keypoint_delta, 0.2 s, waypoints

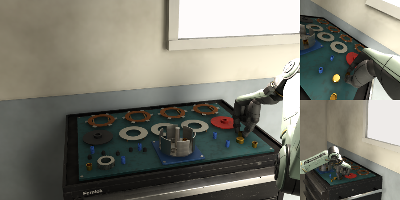R 309 456 868, -18 98 -10, -49 0 87, 2, tips 20 39 149, 21 69 151, 8 52 85, -13 49 75. Base. Camera 476, 0 37 93, 100 0 0

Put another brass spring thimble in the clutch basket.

R500500500498500504502500496t500508498i501492498m500500497r500500498 B500500500
